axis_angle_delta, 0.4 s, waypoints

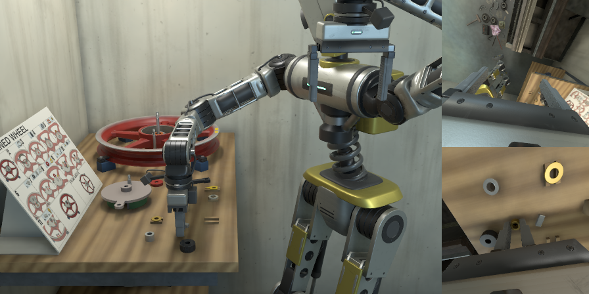R 489 -57 20, 0 0 -100, -50 -87 0, 19. L 340 350 433, 0 0 -100, 89 -46 0, 110. Base. Camera 930 961 616, -46 -83 -32, -87 49 -1

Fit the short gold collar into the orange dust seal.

right position: -1.4 -4.7 4.9; rotation: 0.38 -0.88 -0.30 0.1; gripper: 0.0
left position: 0.0 0.0 0.0
base: 0.0 0.0 0.0
